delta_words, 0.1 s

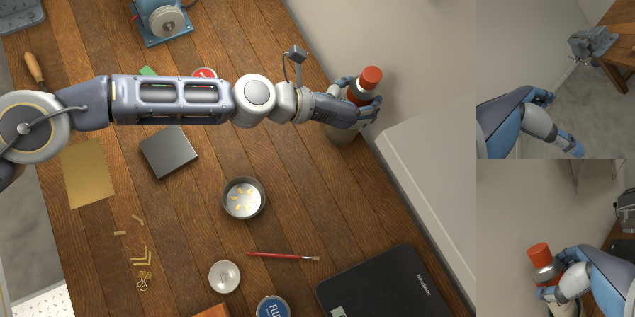R 203 597 328, 68 36 64, 69 0 -73, 46, tips 13 9 104, 18 68 105, 3 68 105, -10 67 102. L -777 575 345, 0 100 0, 40 0 -92, 81, tips 13 10 103, 18 -89 104, 3 -89 105, -11 -90 102. Camera 783, -3 95 32, 100 4 0

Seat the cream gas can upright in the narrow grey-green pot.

R down 27 away 1 tipaway 0 close 15t501522496i500491499m500491498r500497499 L right 0 tipaway 0
